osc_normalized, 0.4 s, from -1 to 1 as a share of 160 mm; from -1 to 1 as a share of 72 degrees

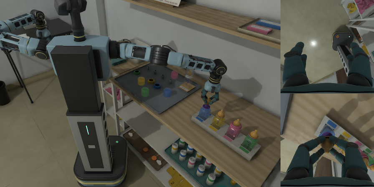R -127 -736 169, 0 1 -100, -28 -96 -1, 8, tips 19 -12 131, 19 12 130, -19 12 131, -19 -13 131. L 328 341 290, 0 0 -100, 0 -100 0, 112, tips 19 66 131, 19 -66 131, -19 -66 131, -19 66 131. Base. Camera -974 -339 893, 78 0 -62, 0 -100 0

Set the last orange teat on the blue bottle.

[-0.003, 0.002, -0.157, 0.000, 0.000, 0.000, 0.86, 0.000, 0.000, 0.000, 0.000, 0.000, 0.000, 0.000, 0.000, 0.000, 0.000, 0.000, 0.000, 0.000, 0.000, 0.000, 0.000, 0.000, 0.000, -1.00, 0.000, 0.000, 0.000, 0.000, 0.000, 0.000, 0.000, 0.000, 0.000, 0.000, 0.000, 0.000, 0.000, 0.000, 0.000]
